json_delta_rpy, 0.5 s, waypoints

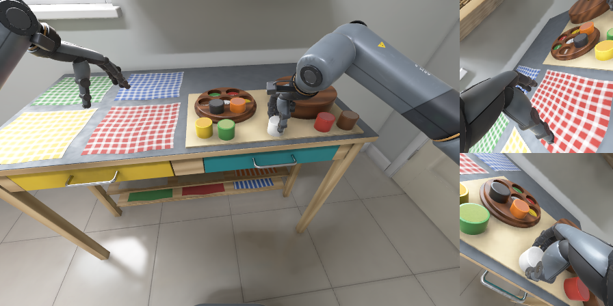R 580 -139 827, -1 0 -100, 99 12 -1, 43, tips 17 17 123, 26 76 125, 6 76 125, -13 40 61. L 601 331 906, 0 0 -100, -91 42 0, 96, tips 17 13 122, 29 -106 123, 6 -107 125, -18 -107 121. Base. Head 0 45. Camera 132 0 1146, 71 0 -71, 0 -100 0

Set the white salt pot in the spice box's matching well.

{"right": {"position": {"x": 1.4, "y": 1.0, "z": 38.7}, "grip": 0.29, "thumb": {"thumb_x": 1.1, "thumb_y": 15.5, "thumb_z": -2.8}, "index": {"index_x": -0.5, "index_y": -7.4, "index_z": -0.9}, "middle": {"middle_x": 0.0, "middle_y": -8.5, "middle_z": -2.0}, "ring": {"ring_x": 0.0, "ring_y": 1.0, "ring_z": -3.0}}, "left": {"position": {"x": 0.0, "y": 0.1, "z": 0.0}}, "head": {"pan": 0.1, "tilt": 0.0}}
